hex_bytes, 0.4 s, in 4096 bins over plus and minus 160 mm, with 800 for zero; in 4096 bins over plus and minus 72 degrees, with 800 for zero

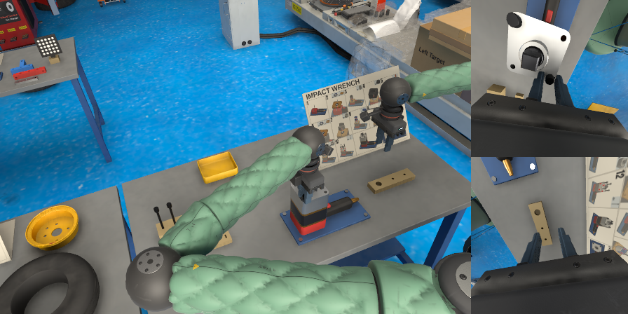R 425 865 973, 0 100 0, -35 0 94, 34. L 128 847 746, -1 100 1, 42 1 -91, 22. Camera 1035, -6 67 74, 100 9 0

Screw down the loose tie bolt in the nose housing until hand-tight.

800800800800800800B1B8038028007FC7FF2CFCDA
